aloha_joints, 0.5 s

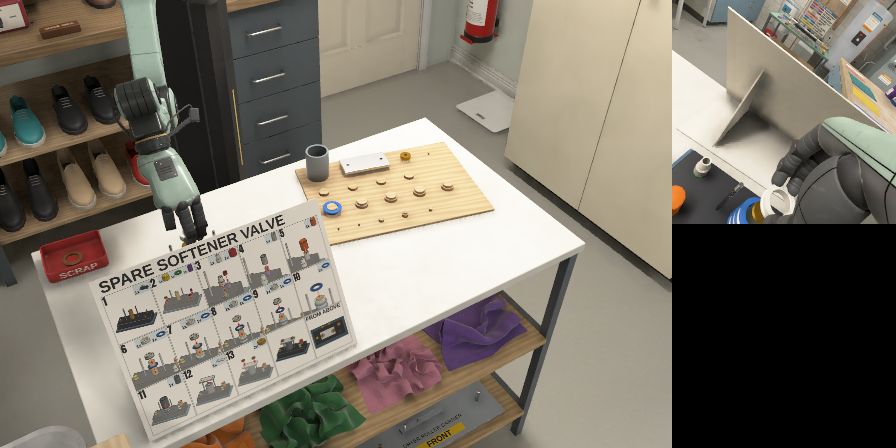R joints -24 30 100 10 -95 -12, 637 305 175, -1 0 -100, 77 64 -1, 30, tips 19 30 148, 31 79 150, 8 81 150, -13 51 67. Torso joints 631. Base. Camera 1536 791 1042, -73 -16 -66, -20 98 -1
[-0.417, 0.527, 1.751, 0.169, -1.656, -0.211, 0.26, 0.019, 0.030, 0.148, 0.031, 0.079, 0.150, 0.008, 0.081, 0.150, -0.013, 0.051, 0.067, 0.631, 0.000, 0.000, 0.000]

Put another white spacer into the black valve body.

[-0.422, 0.494, 1.738, 0.162, -1.603, -0.214, 0.14, 0.021, 0.051, 0.142, 0.029, 0.070, 0.148, 0.007, 0.070, 0.146, -0.013, 0.051, 0.068, 0.631, 0.000, 0.000, 0.000]
